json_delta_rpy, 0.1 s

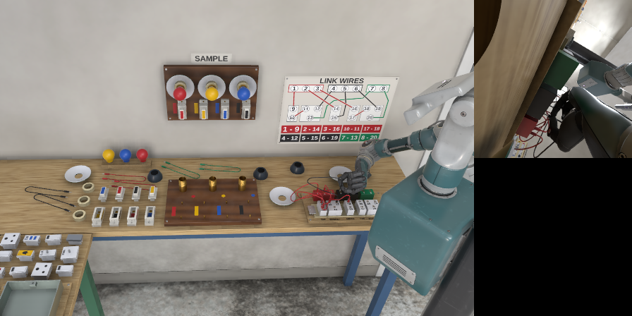R 417 -235 918, 34 92 -18, -93 36 7, 0, tips 16 39 107, 19 53 109, 6 46 62, -10 44 55, -22 42 51. Base. Camera -174 769 1916, 59 -51 -63, -63 -77 3

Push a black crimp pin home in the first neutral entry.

{"arm": {"position": {"x": 0.3, "y": 0.1, "z": -0.8}, "thumb": {"thumb_x": -0.9, "thumb_y": -3.6, "thumb_z": 4.0}, "index": {"index_x": -0.9, "index_y": 3.9, "index_z": 4.0}, "ring": {"ring_x": 0.7, "ring_y": 0.9, "ring_z": -1.3}}}
